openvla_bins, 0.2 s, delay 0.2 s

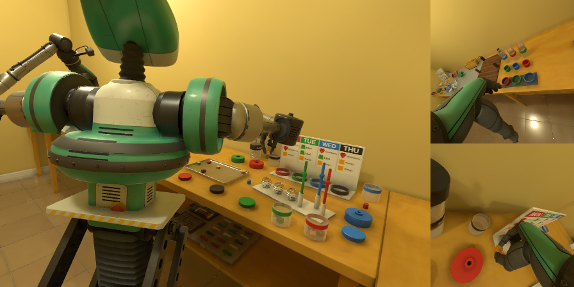R 268 39 1119, -5 97 25, 100 3 8, 5, tips 16 32 124, 16 60 125, 7 45 63, -10 43 56, -22 41 51. L -545 -207 960, -5 97 25, -15 24 -96, 96, tips 15 12 123, 21 -106 124, 4 -106 125, -13 -107 122, -28 -104 102. Base. Camera 408, 5 -97 -25

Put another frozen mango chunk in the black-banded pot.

147 124 154 129 106 122 0 128 128 128 128 128 128 128 128 128 128 128 128 128 128 128 128 128 128 128 128 128 255 128 128 128 128 128 128 128 128 128 128 128 128 128 128 128 128 128 128
